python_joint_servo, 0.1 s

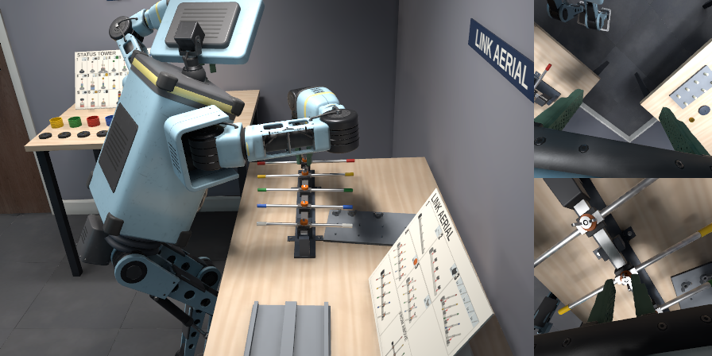R joints 123 28 -93 113 92 -88 -136, 434 -81 890, -1 -1 -100, 65 -76 0, 24. L joints 44 116 25 125 135 -103 44, 289 356 1136, 0 0 -100, 0 100 0, 110. Torso joints 363. Base. Camera -296 -1437 1628, 36 81 -46, 90 -43 -7
right.servo_j([2.154, 0.492, -1.622, 1.976, 1.613, -1.535, -2.371])
right.gripper.move(0.024)
left.servo_j([0.759, 2.033, 0.441, 2.189, 2.356, -1.794, 0.762])
left.gripper.move(0.110)
torso.move(0.363)
base.move(0.000, 0.000, 0.000)

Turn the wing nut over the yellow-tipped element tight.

right.servo_j([2.152, 0.516, -1.622, 1.999, 1.610, -1.536, -2.371])
left.servo_j([0.760, 2.031, 0.440, 2.188, 2.355, -1.795, 0.762])
